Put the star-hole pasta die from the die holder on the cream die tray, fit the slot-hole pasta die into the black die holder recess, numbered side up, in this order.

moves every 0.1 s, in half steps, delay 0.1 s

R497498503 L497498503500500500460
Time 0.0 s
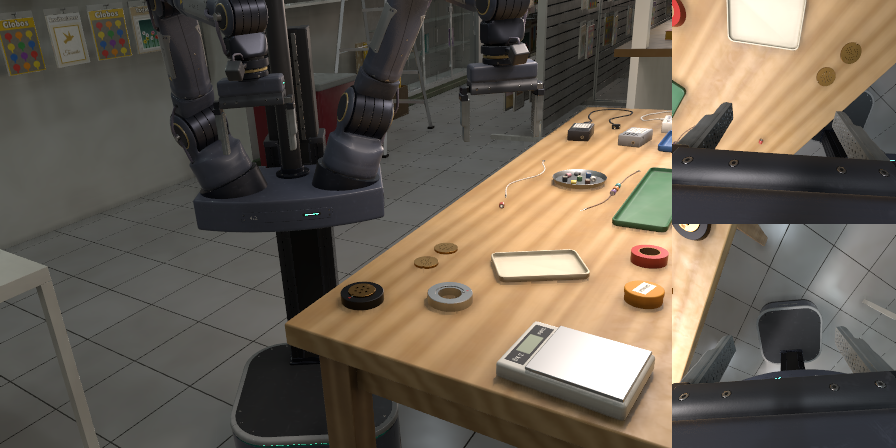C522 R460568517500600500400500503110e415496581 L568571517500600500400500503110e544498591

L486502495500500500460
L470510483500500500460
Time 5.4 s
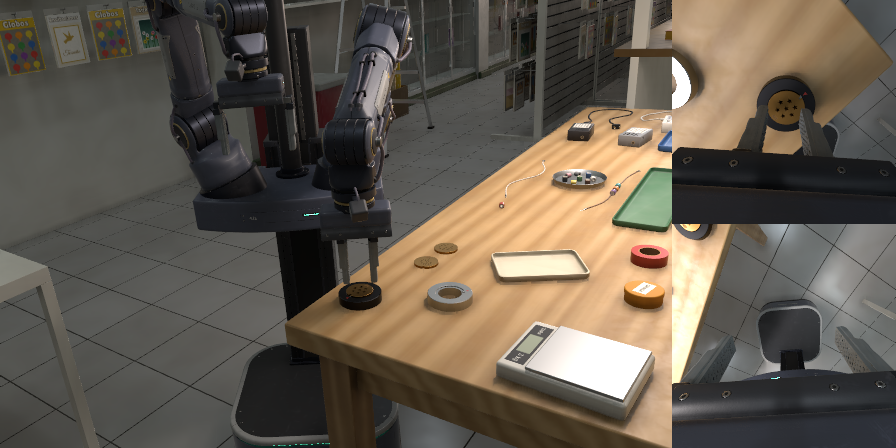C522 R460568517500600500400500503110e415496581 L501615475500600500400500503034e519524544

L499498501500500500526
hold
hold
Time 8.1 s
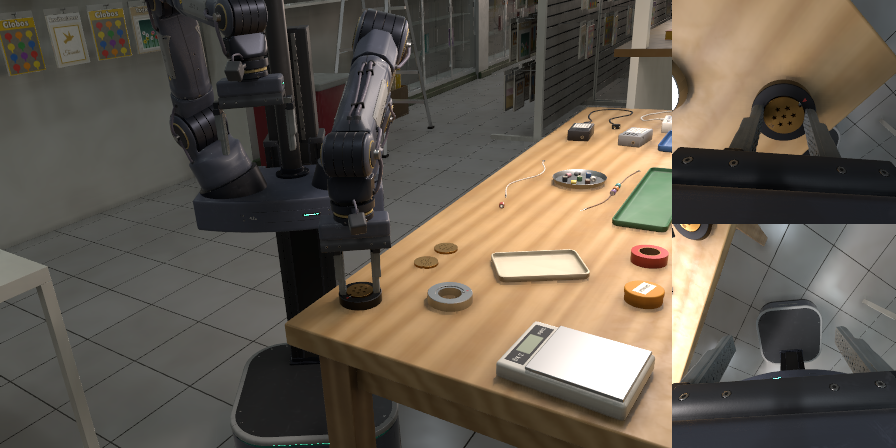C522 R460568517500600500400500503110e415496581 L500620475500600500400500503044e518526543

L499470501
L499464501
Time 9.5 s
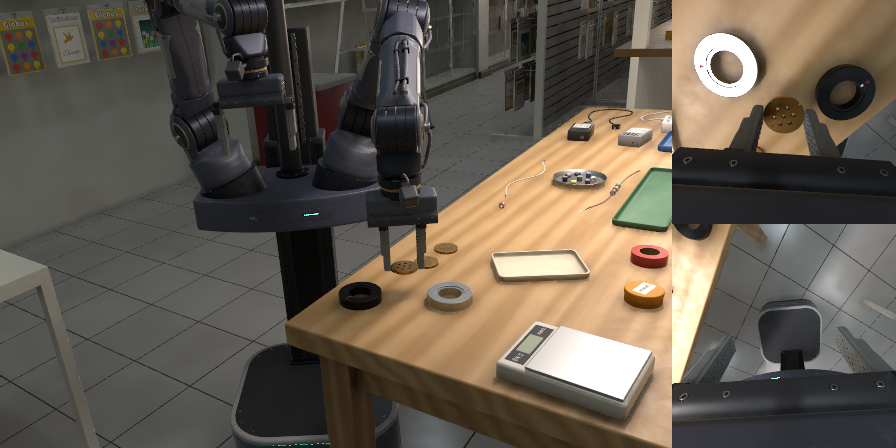C522 R460568517500600500400500503110e415496581 L527613481500600500400500503044e531520550

L593500524
L594500522
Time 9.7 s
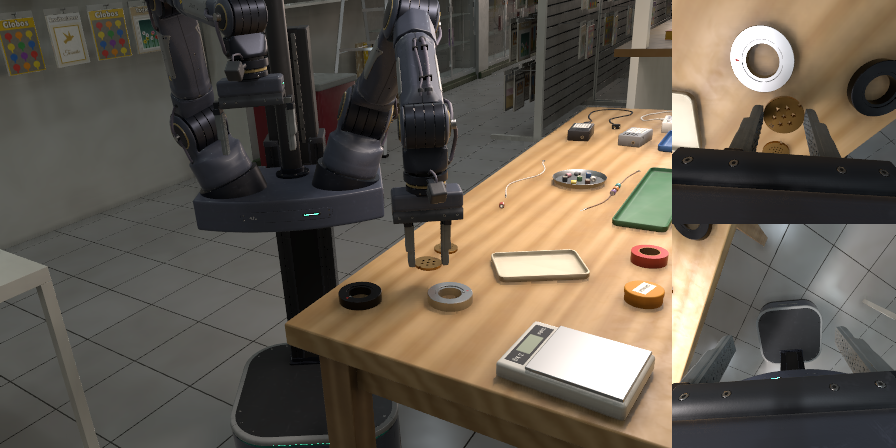C522 R460568517500600500400500503110e415496581 L535613482500600500400500503044e536519552

L593500524
L593500524
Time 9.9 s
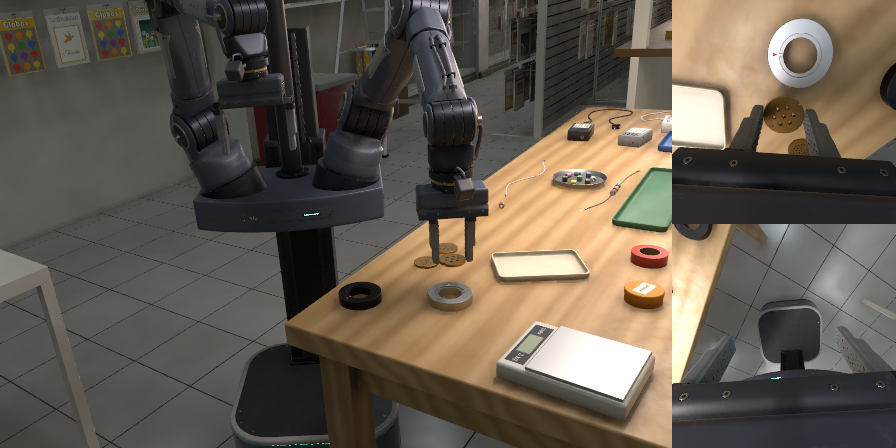C522 R460568517500600500400500503110e415496581 L545614484500600500400500503044e540519554

L593498524
L591500522
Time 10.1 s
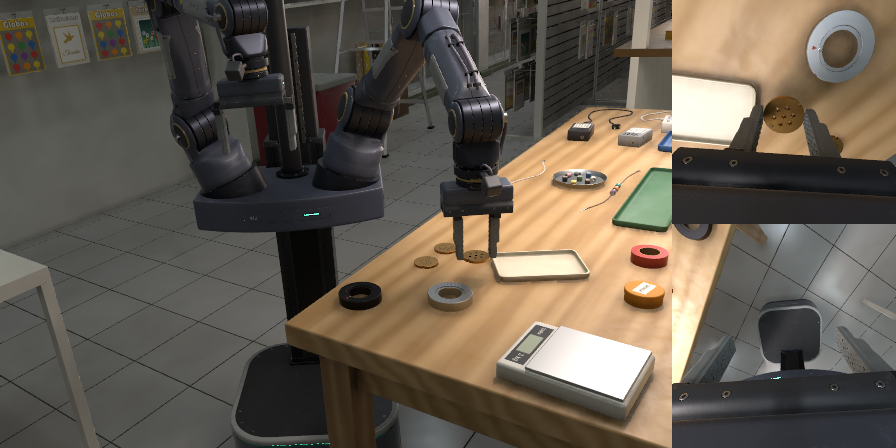C522 R460568517500600500400500503110e415496581 L555614487500600500400500503044e545520556

L591502522
L584508521
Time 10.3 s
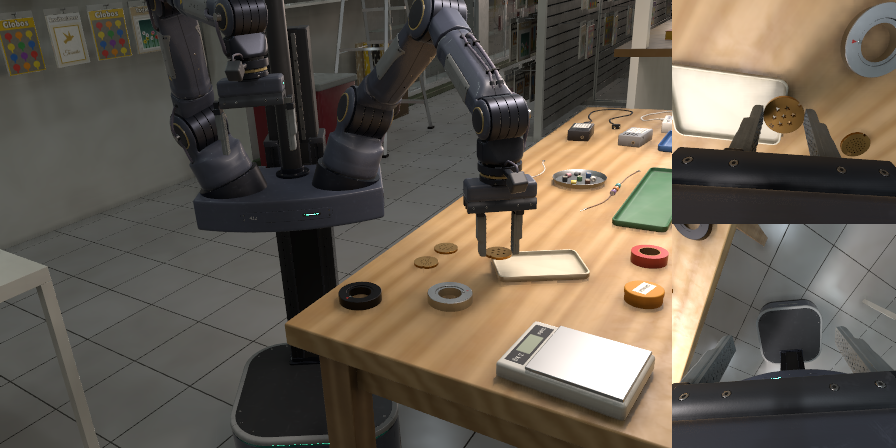C522 R460568517500600500400500503110e415496581 L565614489500600500400500503044e549521557

L571516520
L553524514
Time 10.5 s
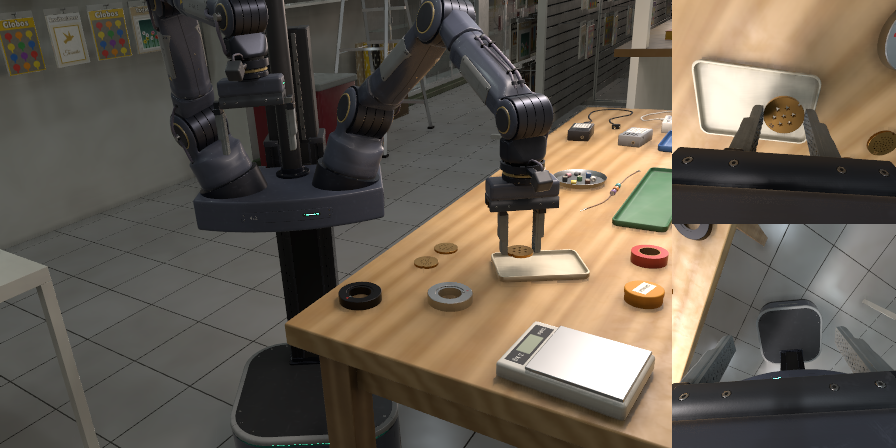C522 R460568517500600500400500503110e415496581 L574616491500600500400500503044e552523558

L533528509
L516524504
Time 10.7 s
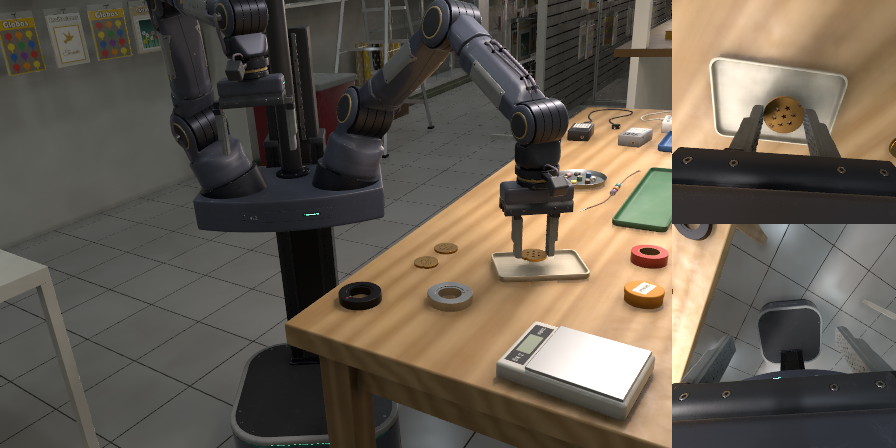C522 R460568517500600500400500503110e415496581 L578619491500600500400500503044e554525557

L504518504
L500510503
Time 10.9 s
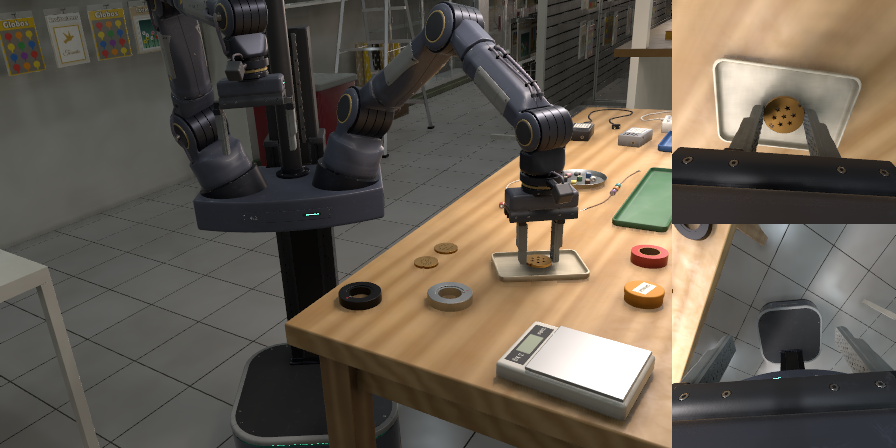C522 R460568517500600500400500503110e415496581 L579622491500600500400500503044e554527557

L499506501
L499502501
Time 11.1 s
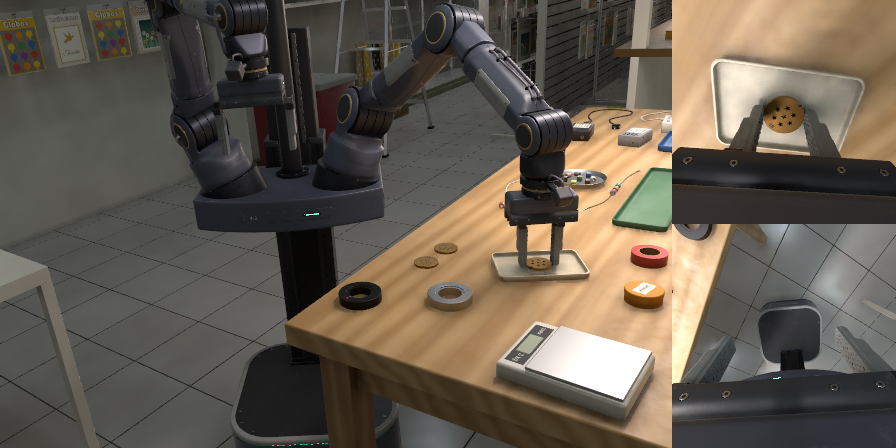C522 R460568517500600500400500503110e415496581 L579623491500600500400500503044e555527556

hold
hold
L497500503499500501510
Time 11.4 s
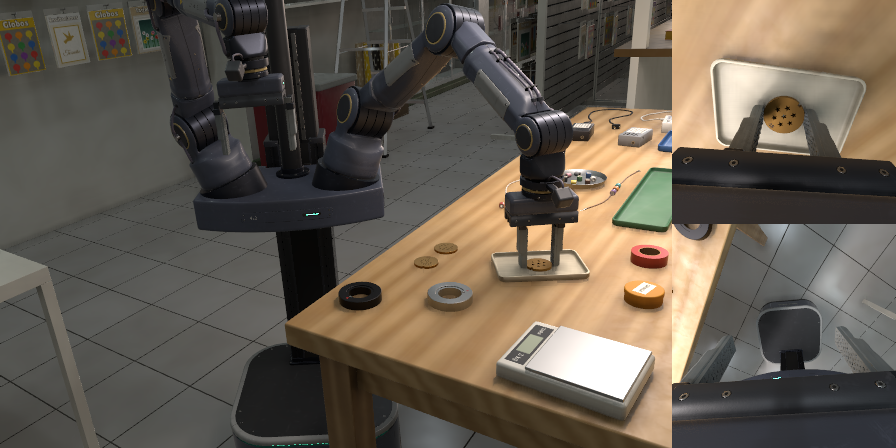C522 R460568517500600500400500503110e415496581 L579623491500600500400500503044e555527556

hold
L497500503500500500500
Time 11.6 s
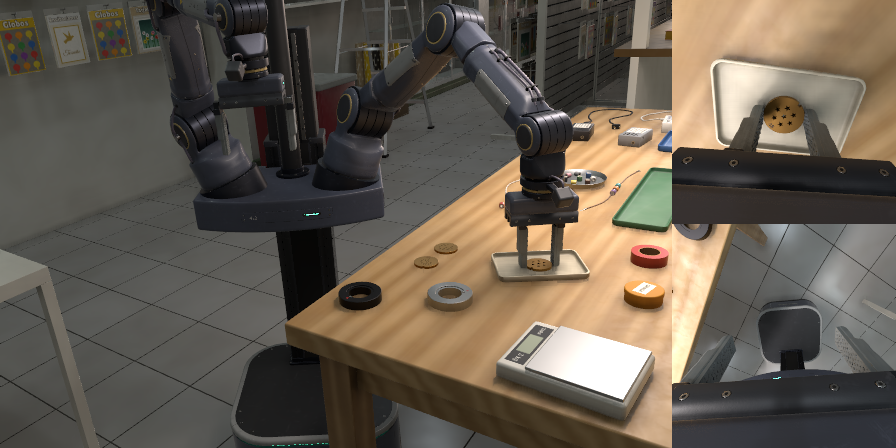C522 R460568517500600500400500503110e415496581 L579623491500600500400500503044e555527557

hold
hold
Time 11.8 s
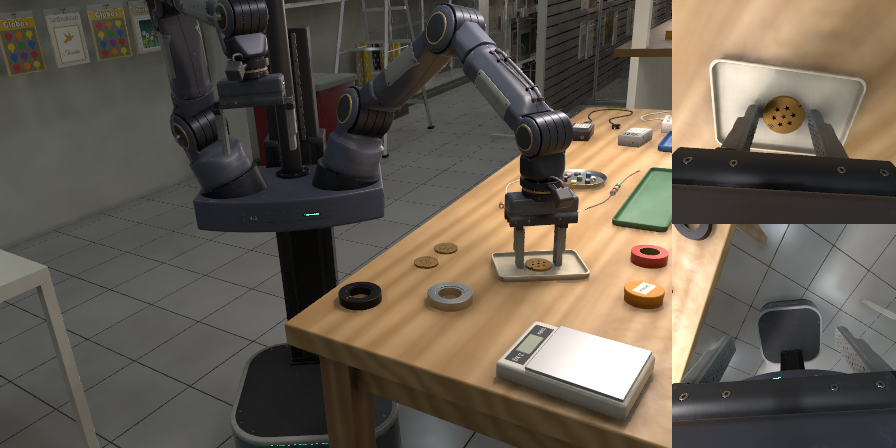C522 R460568517500600500400500503110e415496581 L579623492500600500400500503054e555527557

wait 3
L497484503500500500506
L492470506
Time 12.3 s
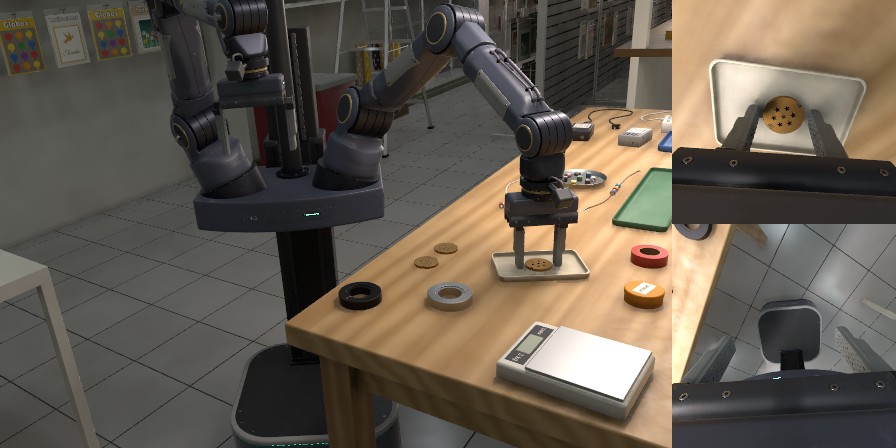C522 R460568517500600500400500503110e415496581 L579623492500600500400500503054e555526557

L477460516
L457460531
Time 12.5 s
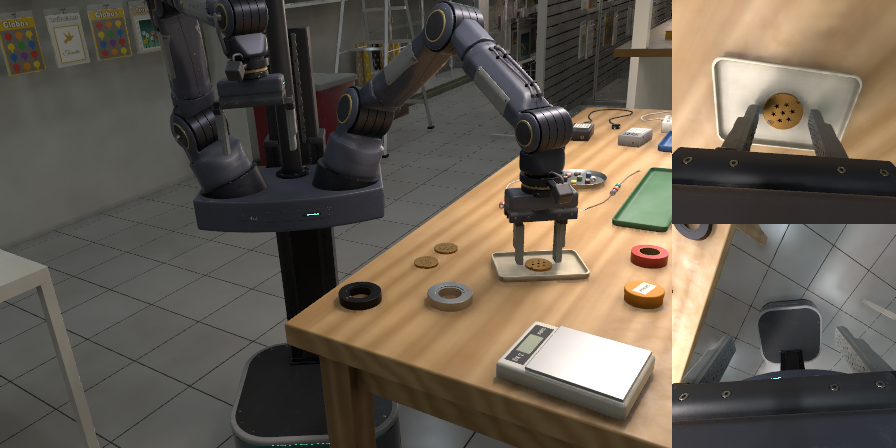C522 R460568517500600500400500503110e415496581 L577618493500600500400500503060e553523559

L442470545
L431482551
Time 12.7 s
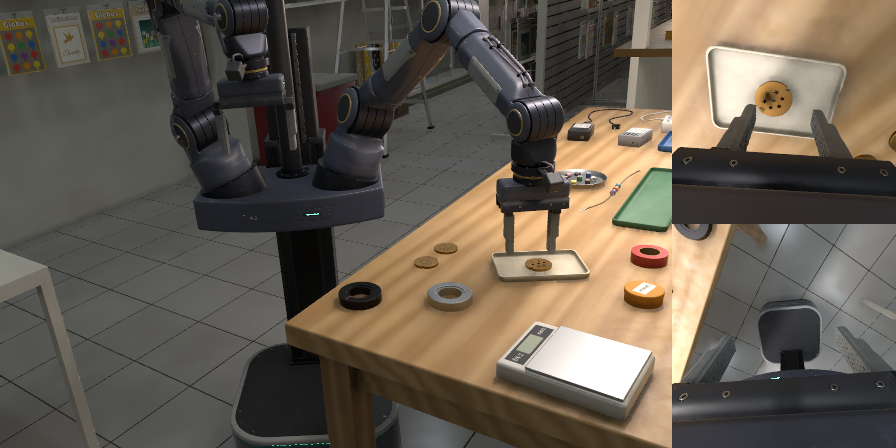C522 R460568517500600500400500503110e415496581 L573615496500600500400500503060e551517563

L430492552
L427496552
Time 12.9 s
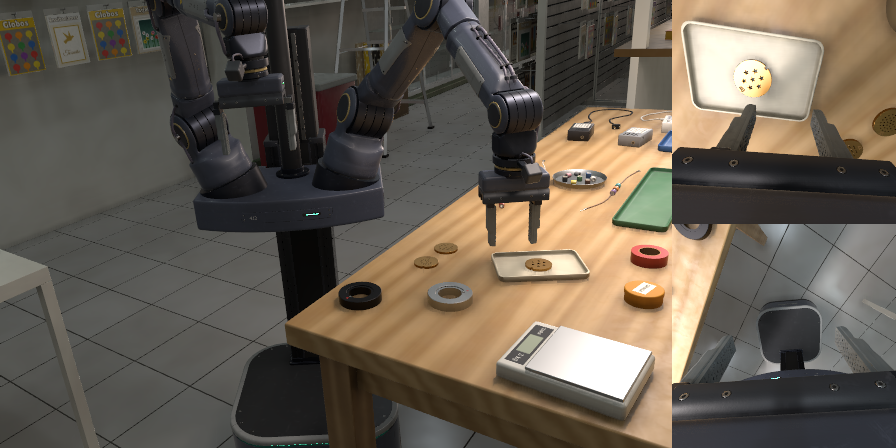C522 R460568517500600500400500503110e415496581 L565614501500600500400500503060e549512567

L428498553
L428500553
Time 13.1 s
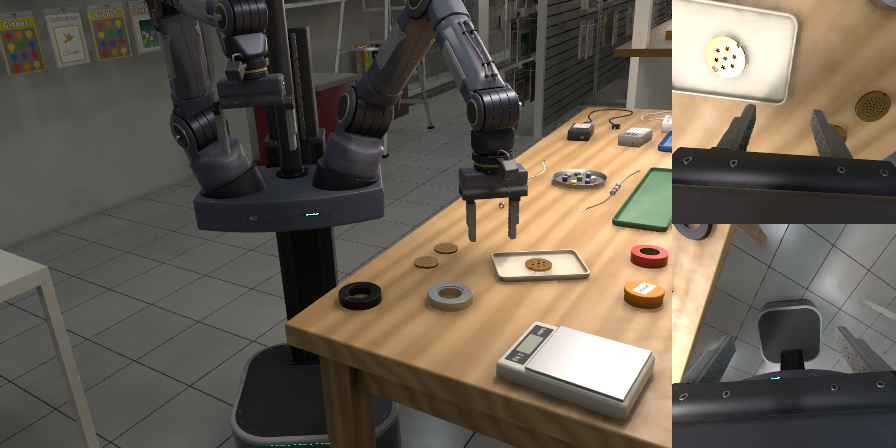C522 R460568517500600500400500503110e416496581 L558614507500600500400500503060e546508571

L434504550
L441508543
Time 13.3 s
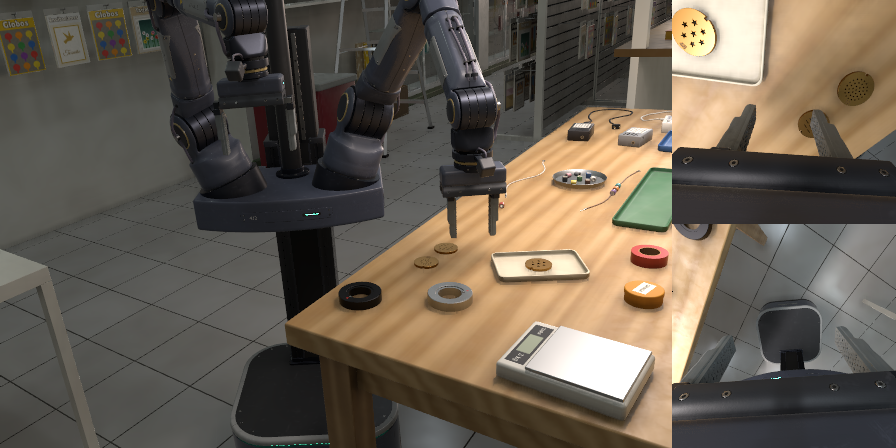C522 R460568517500600500400500503110e416496581 L549615514500600500400500503060e544505574

L459512530
L478516518
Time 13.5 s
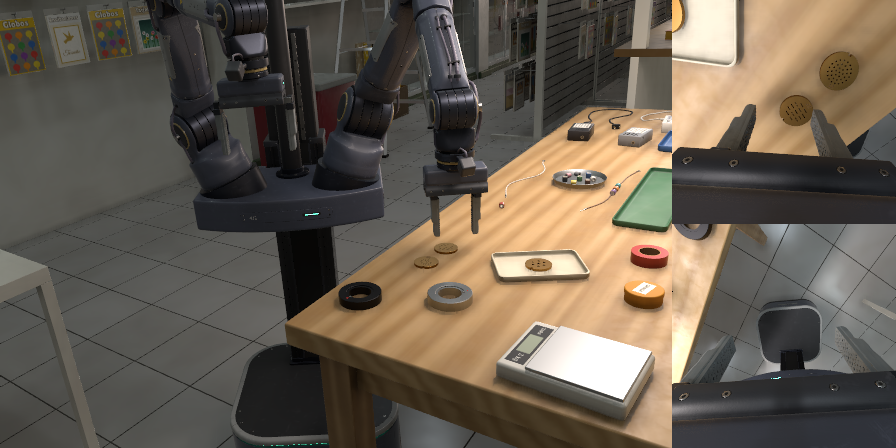C522 R460568517500600500400500503110e416496581 L544616518500600500400500503060e543504575

L490512507
hold
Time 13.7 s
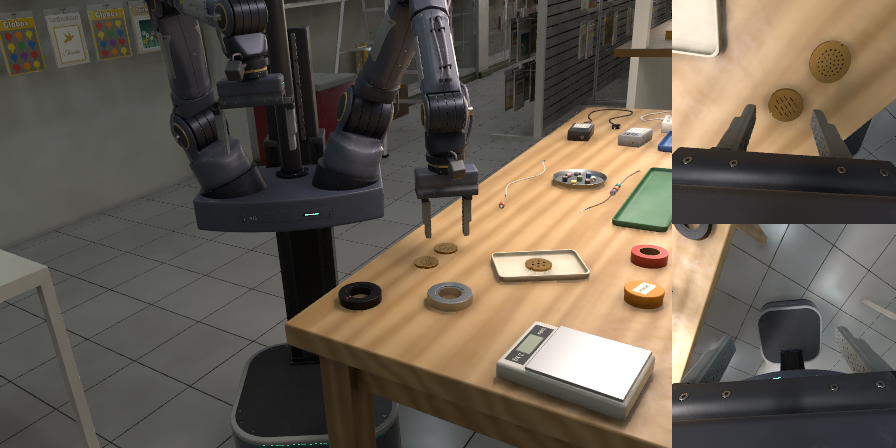C522 R460568517500600500400500503110e416496581 L543618518500600500400500503060e543504575

hold
hold
